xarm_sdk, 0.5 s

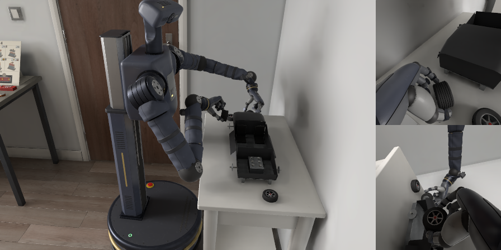R 343 114 116, 67 18 -72, 7 95 30, 33, tips 15 14 124, 14 78 125, 6 45 63, -10 42 56, -22 42 51. L 495 300 33, -32 -41 -85, -80 61 1, 40, tips 15 -8 125, 15 -83 125, 6 -44 63, -10 -43 56, -22 -42 51. Base. Camera 365 -1153 758, -13 86 -49, 99 15 0
right.set_servo_cartesian([343.2, 114.4, 115.5, 157.6, 38.5, 161.4])
right.set_gripper_position(291)
right.move_thumb(15.3, 13.6, 124.2)
right.move_index(14.5, 78.1, 125.2)
right.move_middle(6.1, 44.8, 63.1)
right.move_ring(-10.4, 42.3, 55.8)
right.move_little(-22.0, 42.0, 51.1)
left.set_servo_cartesian([494.7, 299.9, 32.9, 179.7, -31.5, -127.1])
left.set_gripper_position(356)
left.move_thumb(15.2, -8.4, 124.6)
left.move_index(14.7, -82.8, 125.5)
left.move_middle(6.1, -44.4, 63.2)
left.move_ring(-10.1, -42.9, 55.9)
left.move_little(-22.0, -42.0, 50.8)
base.move(0.0, 0.0, 0.0)

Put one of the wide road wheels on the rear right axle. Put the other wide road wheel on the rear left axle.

right.set_servo_cartesian([328.8, 148.9, 94.4, 161.8, 46.4, 170.2])
right.set_gripper_position(158)
right.move_thumb(16.0, 36.6, 120.3)
right.move_index(17.1, 55.5, 120.4)
right.move_ring(-10.6, 42.6, 55.5)
right.move_little(-21.7, 41.9, 51.1)
left.set_servo_cartesian([494.5, 300.0, 33.3, 179.9, -8.6, -127.2])
left.set_gripper_position(357)
left.move_thumb(15.2, -9.0, 124.6)
left.move_index(14.7, -84.3, 125.5)
left.move_middle(6.1, -43.7, 73.2)
left.move_ring(-10.0, -41.1, 64.2)
left.move_little(-21.7, -40.1, 57.7)
